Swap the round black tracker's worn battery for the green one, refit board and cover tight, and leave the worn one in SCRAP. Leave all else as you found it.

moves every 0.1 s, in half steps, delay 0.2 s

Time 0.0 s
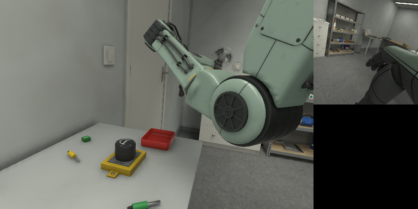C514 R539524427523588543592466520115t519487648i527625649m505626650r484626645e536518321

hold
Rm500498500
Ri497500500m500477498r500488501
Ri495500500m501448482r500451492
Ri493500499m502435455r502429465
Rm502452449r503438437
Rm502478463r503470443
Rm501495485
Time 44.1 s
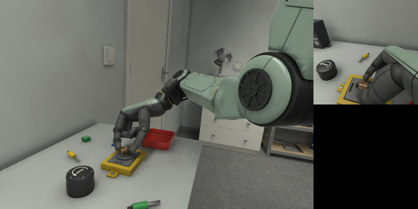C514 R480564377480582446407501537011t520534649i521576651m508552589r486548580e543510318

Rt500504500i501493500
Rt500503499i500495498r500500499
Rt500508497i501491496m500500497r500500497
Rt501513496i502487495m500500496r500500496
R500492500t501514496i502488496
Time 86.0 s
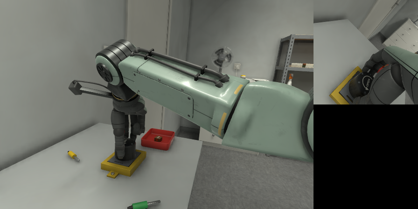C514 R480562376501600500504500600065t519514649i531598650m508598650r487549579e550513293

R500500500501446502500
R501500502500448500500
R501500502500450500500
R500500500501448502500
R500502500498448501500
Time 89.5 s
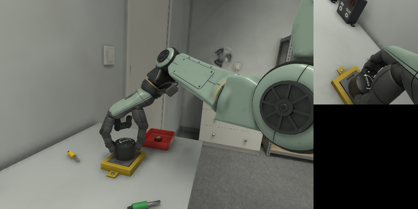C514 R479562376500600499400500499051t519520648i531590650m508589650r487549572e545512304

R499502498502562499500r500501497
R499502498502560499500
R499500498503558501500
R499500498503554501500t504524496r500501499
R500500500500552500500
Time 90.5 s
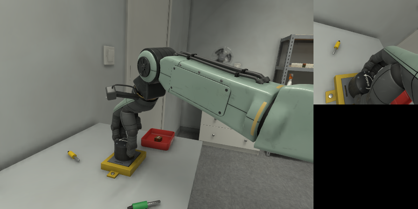C514 R480562376500600500459500591051t520520649i531590650m508589650r487551567e555513288

R498500501500560500500
R497500499499562498500
R497502499501562497500
R498500501501562497500
R498500501499562498500
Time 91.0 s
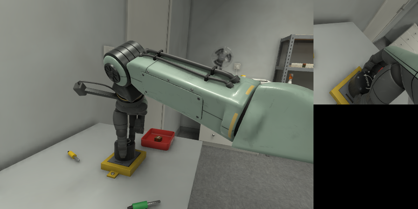C514 R480562376499600500508500600051t520520649i531590650m508589650r487551567e550513293

R498500501499564498500
R498500501499564498500
R498500501497560499500t502517497i499491499m500492498
R498500501497546499500t501505500i500498500m500498500
R498500501499532498500t500499500i500501500m500501500
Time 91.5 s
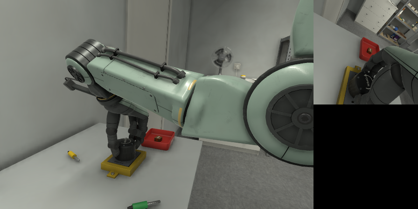C514 R480562376500600501568500573051t519520649i531590650m508589650r487551567e533511304

R498498501500518500500
Rt501500500i500501500m500501500
R498500501t501500500i500501500
Rt501497500i500503500m500503500
Rt501494500i500507500m500508500r500498504
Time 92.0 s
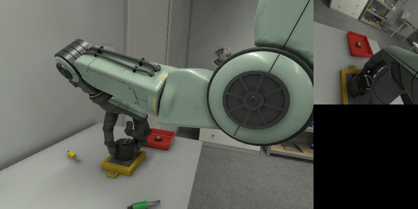C514 R480562376500600501582500558055t519518649i531592650m508591650r487551567e529510307

Ri500506500m500509499r500499506
Rt500498500i500503500m500505500r500499507
R500500500500496500500m500501500r500499507
R500500500500484500500m500499500r500499506
R502500499500468500500t500501500m500499500r500499504
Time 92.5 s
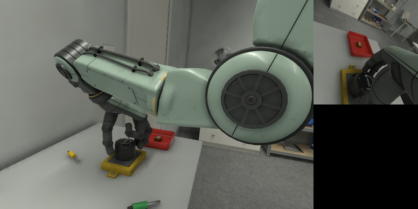C514 R479562376500600500581500558067t520513649i531598650m508600650r487550574e529510307

R501500497500454500500r500499502
R499500498500444500500
R500500500500440500500r500500501
R500500500500440500500
R500500500501442502500
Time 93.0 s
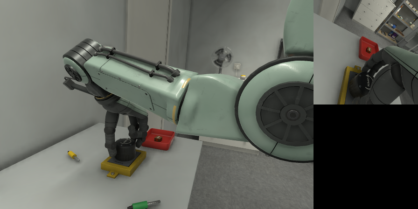C514 R479562376501600500552500585066t520514649i531598650m508598650r487548579e540512300

R501500502501442502500
R502500499501440502500
R502500499501440502500
R500500500501442502500
R500500500501444502500
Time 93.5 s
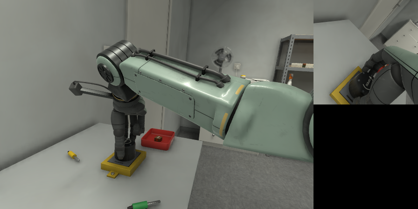C514 R480562376501600500497500600066t520514649i531598650m508598650r487549580e552513291

R501500502500446500500
R501500502500448500500
R500502500501448502500
R500500500501448502500
R500500500500448500500
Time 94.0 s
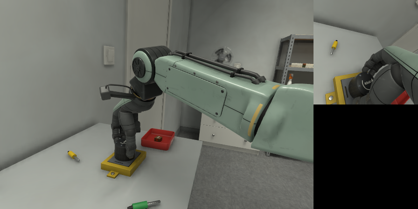C514 R479562376501600500446500584066t520514649i531598650m508598650r487549580e554513288

R500500500498448501500
R500500500498446501500
R501500502500444500500
R501500502499442498500
R500500500499440498500
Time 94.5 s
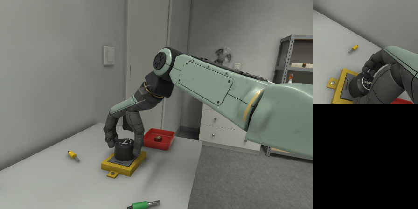C514 R479562376500600500412500547066t520514649i531598650m508598650r487549580e550513293

R500500500500444500500t500502500i499497500m500498500
R500500500498456501500t500505500i499495500m500495500
R500500500497470499500i500495500
R500500500499486498500t500505500i500495500m500495500
Rt500504500i500495500m500495500
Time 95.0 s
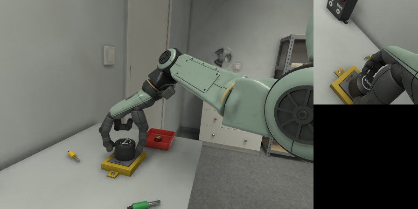C514 R479562376500600500400500502062t520515649i531596650m508597650r487549580e546513303

Rt499499500i500495500m500495500
R500500500500506500500i500499500m500499500
R500500500500520500500t500507499i500497499m500498499r500500499
R502500499500536500500t501518498i499494499m500495499r500500496
R502500499500550500500t503526495i499490498m500490497
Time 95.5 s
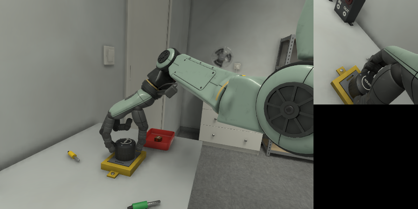C514 R479562376500600500400500497055t519516649i531590650m508591650r487549580e545512304

R500500500500558500500t503523496r500500496
R499500498503560501500t503524496i499487498m500488497r500500497
R499500498503560501500t503523496r500500497
R498500501500558500500r500500497
R498500501500554500500r500501497
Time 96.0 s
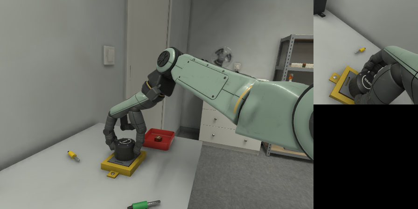C514 R480562376500600500412500548051t519520649i531590650m508590649r487549574e552513291

R500500500502552499500
R500500500502550499500i498488498r500501497
R499500498502550499500
R499500498500552500500t504524496r500501497
R500500500500552500500
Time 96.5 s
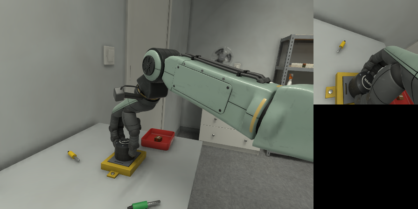C514 R480562376500600500443500582050t519520649i531590650m508590650r487550571e554513288

R498500501500554500500
R498500501500558500500t503522496i498489498m500490497r500501499
R498500501501552497500t501510499i499495499m500495499
R499500498499540498500t499500500i501500500m500501500r500500501
R497498499500524500500t500499500i500501500r500499501
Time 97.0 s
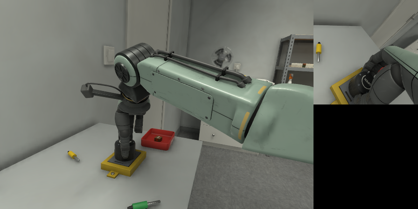C514 R480562376499600500492500600051t520520649i531590650m508589649r487551568e552513291

R500500500i500501500m500501500
R500500500t501500500
Rt501499500i500502500m500502500
Rt501495500i500506500m500506500r500499502
Rt501494500i500507500m500508500r500498506
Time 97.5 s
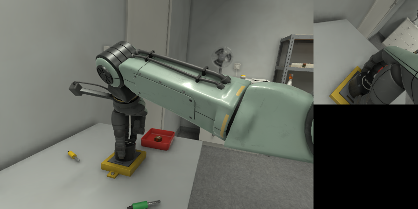C514 R480562376500600501512499599055t519517649i531592650m508592650r487550568e549513294

Rt500496500m500505500r500499506
R500500500500498500500t500499500r500499507
R500500500500484500500t500501500r500500506
R500500500499470498500
R500500500500456500500t500501500
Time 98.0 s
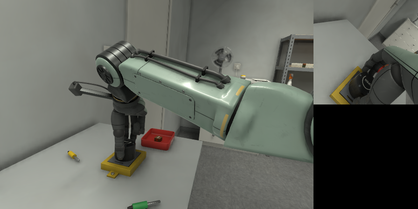C514 R479562376500600500507500600067t519513649i531598650m508599650r487548577e550513293

R502500499500446500500r500500501
R502500499500446500500
R502500499500446500500
R500500500501448502500
R500500500499450503500
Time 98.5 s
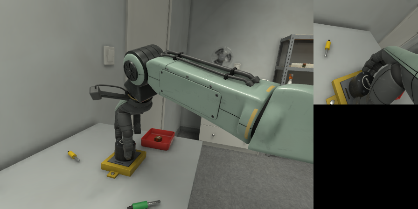C514 R480562376501600500464500593066t520514649i531599650m508599650r487549579e554513289

R500500500498450501500
R501500502500448500500
R500502500500446500500
R500500500500444500500
R501498502500442500500
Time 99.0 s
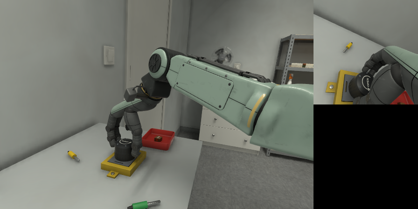C514 R479562376500600500424500565066t520514649i531599650m508599650r487549579e553513288

R500500500500442500500
R500500500500442500500
R500500500497442499500
R500500500497446499500t500503500i499497500m500497500
R501500502500458500500t500505500i499495500m500495500
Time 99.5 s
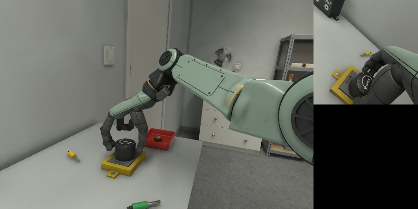C514 R479562376500600500400500508066t520514649i531599650m508599650r487549579e547513301

R500500500500472500500m500495500
Rt500504500i500495500m500495500
R500500500t500499500i500495500m500495500
Ri500495500m500495500
Ri501500500m500495500
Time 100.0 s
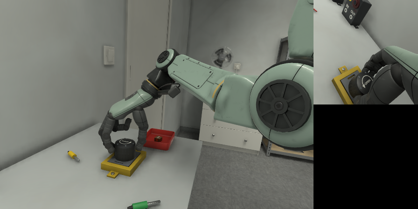C514 R479562376500600500401500486055t520518649i530592650m508592650r487549579e544512307

Ri500501500m500495500
Rt500509499i500496499m500497499
R500500500500506500500t501520497i499490498m500493497r500500497
R500500500500520500500t502530495i499486498m499488496r500500496
R500500500500538500500t502529495i499487498m499487496
R500500500500552500500t502529494i499485497m499485496r500500497
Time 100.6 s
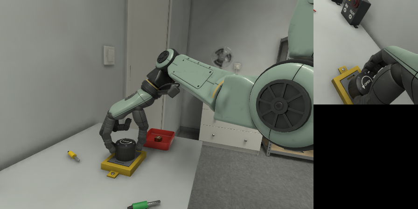C514 R479562376500600500401500490052t519518648i531589649m508589650r487549578e545512305

R500500500502560499500r500500497
R500502500502564499500i498485497r500500497
R502502499500560500500t503529494m500486496r500501497
R501500497500548500500r500501497
R500500500502538499500
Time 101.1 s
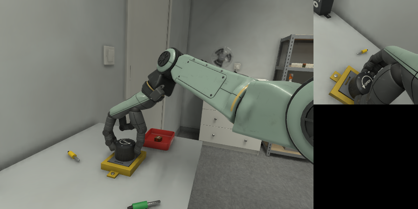C514 R479562376500600500409500542050t519519649i531589650m508588650r487549573e551513292

R500502500502536499500r500501497
R501502497500536500500
R499502498500536500500
R500502500500536500500r500501498
R502502499500536500500
